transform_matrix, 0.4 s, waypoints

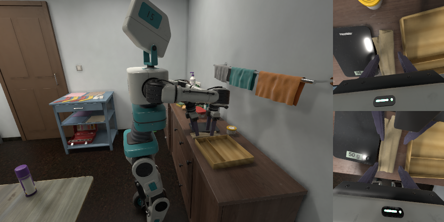R 372 -1 52, 21 -3 -98, -13 -99 0, 74. L 475 -21 47, -8 2 -100, -14 -99 -1, 70. Base. Camera -86 -929 588, 24 91 -35, 97 -26 -2
right matrix: 0.968 -0.133 0.210 0.372 -0.130 -0.991 -0.031 -0.001 0.213 0.003 -0.977 0.052; gripper: 0.074
left matrix: 0.987 -0.136 -0.082 0.475 -0.135 -0.991 0.019 -0.021 -0.083 -0.008 -0.996 0.047; gripper: 0.070
base: 0.000 0.000 0.000

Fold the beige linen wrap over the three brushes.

right matrix: 0.972 -0.134 0.191 0.367 -0.131 -0.991 -0.029 0.003 0.193 0.003 -0.981 0.046
left matrix: 0.985 -0.136 -0.103 0.469 -0.134 -0.991 0.022 -0.019 -0.105 -0.007 -0.994 0.041
